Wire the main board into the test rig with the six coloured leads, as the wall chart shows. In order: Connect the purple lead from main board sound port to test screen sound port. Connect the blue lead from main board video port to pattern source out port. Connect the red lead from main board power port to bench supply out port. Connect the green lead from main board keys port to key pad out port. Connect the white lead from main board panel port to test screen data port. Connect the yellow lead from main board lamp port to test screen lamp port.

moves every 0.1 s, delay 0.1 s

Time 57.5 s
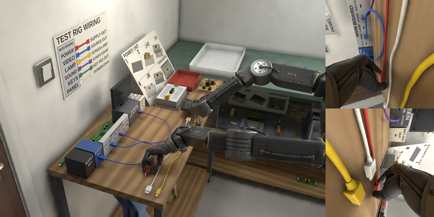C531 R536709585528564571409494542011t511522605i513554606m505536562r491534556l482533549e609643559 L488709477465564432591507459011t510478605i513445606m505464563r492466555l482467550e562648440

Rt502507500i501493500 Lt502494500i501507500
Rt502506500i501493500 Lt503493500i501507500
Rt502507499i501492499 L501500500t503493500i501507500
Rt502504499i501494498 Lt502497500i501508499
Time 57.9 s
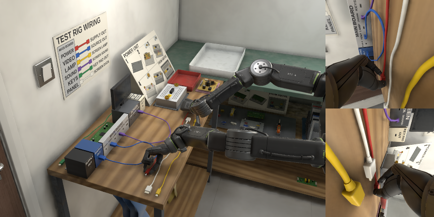C531 R536709586528564571409493542004t511527605i513549607m505536562r491534556l482533549e609643559 L488709477465564432591507459004t510473605i513450607m505463563r492466555l482467550e562648441

Rt503509497i502490496m500500499r500500499 Lt503494498i502508497
Rt503514495i502486494m500500497r500500497l501500498 Lt503489496i502512495m500500498r500500498l501500498
R501496500500499500500t503515495 L502496499t504484494i503515493m501500497
R501490499500498500500m500500497 L502490500500502500500t503485495r500500497
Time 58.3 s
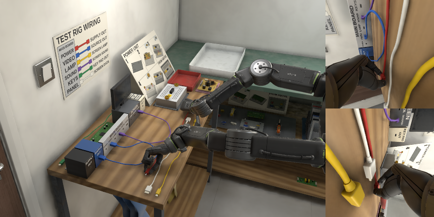C531 R536709586528564571409493542002t511528605i513548606m505536560r491534554l482533548e609643559 L488709477464564432591507459002t511472605i513452606m505463562r492466555l482467549e562648440

R501480498500495500500t502512497i502488496m500500497r500500498l501500498 L502480500500505500500m500500497l500500498e497483492
R501471494500491500500t502508498i502492497r500500498 L503471500500508500500t502490497i501511496m500500497r500500498
R498468485500485500500t502507498i501493498m500500497r500500498l500500498 L505469501500513500500t502493498i500508498r500500498l500500498
R495470475500480500500r500501498l500501499e509472508 L508471503500518500500m500500497r500500498l500500498
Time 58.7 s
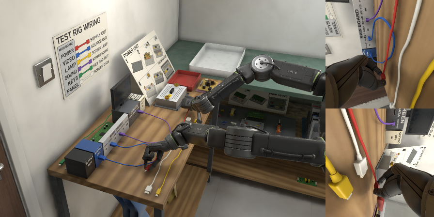C531 R535702584522564574406494534003t511527605i514548606m505537557r492533551l483533546e612637563 L488702478459564435588507452002t511472605i513452606m505463557r492467552l482467547e561641436

R491475467500477500500e507479506 L509476505500522500500t502492498r500499498
R490479463500475499500t501509498i501491497l500501499e508487508 L510480505499524499500t502490497i502510496l500499498
R489483460500474499500t502510497i502490496m500501499r500501499 L510483506499525499500t501489497i502512496m500499498r500499498e498491466
R489485460500473500500t502512497i502489496m500501498r500501498l500501499e508498510 L510484507499525499500t501487496i502513495
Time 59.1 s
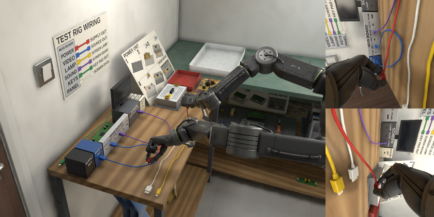C531 R531695574503564577401494509003t511527605i513548606m505537555r492534550l482534545e614631565 L490696480445564446574506432003t512473605i514452606m505463555r492466549l482466544e560634426

R489486460500473500500t502513496i502488496l500501499e507503510 L510486507500525500500t501486496i502514495m500499498r500499498l500499499
R489487460500473500500t502514495i502487495m500500498r500501498l500501499e506502508 L510487507500525500500t502485495i503515494l500499499
R488489460500473500500t502515495l500501499e504498504 L510489506500525500500
R488491460500473500500i502486494 L510490506500525500500m500500499r500499499
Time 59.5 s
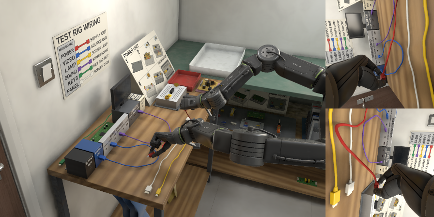C531 R527691561481564575402495480002t511528604i513548606m505538553r492536548l482535544e617630568 L493692483433564462553505415002t511472604i515452606m505462553r492465548l482465543e560632416

R488492460500473500500t502514496i502486495l500500499 L510492506500525500500
R488493460500473500500 L510493506500525500500
R488494461500473500500 L509495506499525499500
R488496462500473499500 L509496506499525499500
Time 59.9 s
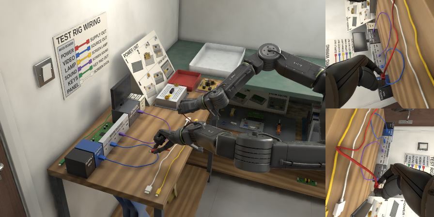C531 R522689549461563567412495453003t510528605i513548606m505537553r492536547l481535543e617629568 L495689486425563481529505404002t510472604i515452606m505462553r492464547l482465543e562630409

R489498463500473499500 L508498506500525499500t505486496
R489500463500473499500e494500493 L508500506500524500500
R488502464500473500500e493502492 L508502506500525500500
R488504464500473500500e491502489 L508503506500525500500
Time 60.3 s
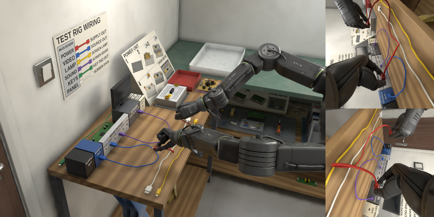C531 R518689537445564554428496430002t510528605i513548606m505537553r492536547l481535543e616629566 L497689489423564501503504400002t511472605i515453606m505462553r492464547l482465543e562629405

R488506465500473500500e489504487 L507505506500525500500
R488506466499474500500e488502484 L507506506500524500500
R490506469499476500500e487502483 L507505505499522500500
R492505474499480500500e488501483 L506504504499518499500t504489497i500510496
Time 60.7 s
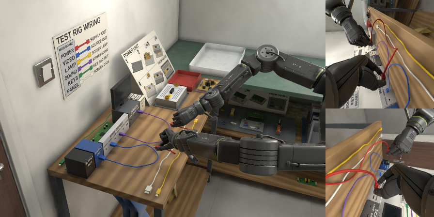C531 R513691525432564536451497413002t510528605i513548606m505537553r492536547l481535543e613629562 L499691491426564520477504403002t511472605i515453606m505462553r492464547l482465543e563628405

R495503481500485500500t504514496e490501486 L505503503499513499500t503492498i499507498m500500501
R497502488500490500500t504512496i502488495e493502490 L504502502500509499500t503492498m500501502r500500501l500501501
R499500493t504508498i502492497e495501493 Lr500501502
R500500497t503507498i501494498m500500501l501500501e497502496 Lm500501502
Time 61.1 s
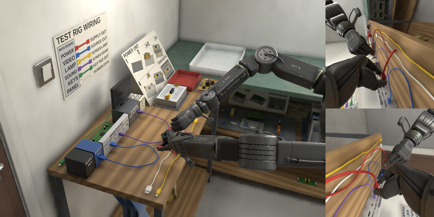C531 R511692520428564526463496407003t511527605i513548606m505537553r492536547l481535543e610629559 L500692492429564529465504406003t513473605i513451606m505463554r492464548l481466544e563627407

R501500499500499500500t502508498m500500502r500500501l501499502e497502497
Re498502498
R501499500m500500502r500499502
hold
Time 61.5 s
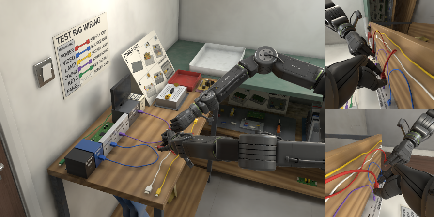C531 R511692520428564526464497407003t511527605i513548606m505537555r492535549l482534544e610629559 L501692492430565530464504407003t513473605i513451606m505463555r492465549l481466544e562627407

Lt500492498l501500501
hold
hold
L501499501
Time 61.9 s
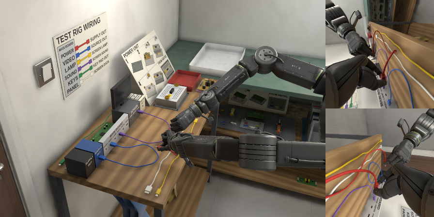C531 R511692520428564526464497407003t511527605i513548606m505537556r492535550l482534545e610629559 L501692492430565530464504407003t512473605i513452606m505463555r492465549l482466545e562627407

R502500501 L502499502
hold
hold
hold
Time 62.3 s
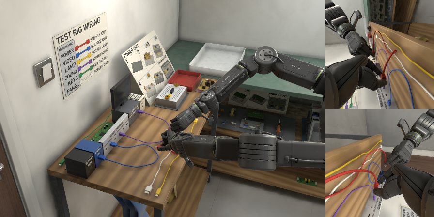C531 R511692520428564526464497407003t511527605i513548606m505537556r492535550l482534545e610629559 L501692493430565530464504407003t512473605i513452606m505463555r492465549l482466545e562627407

L501499500
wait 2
Lt500492498
hold
B501501500
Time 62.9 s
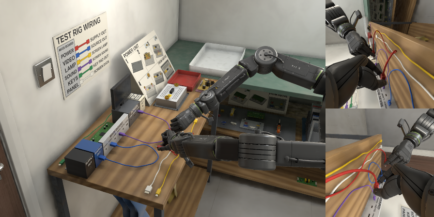C531 R511692520428564526464497407003t511527605i513548606m505537556r492535550l482534545e610629559 L501692493430565530464504407003t512473605i513452606m505463555r492465549l482466545e562627407

B507507500
B517516500
B527526500
B535534500
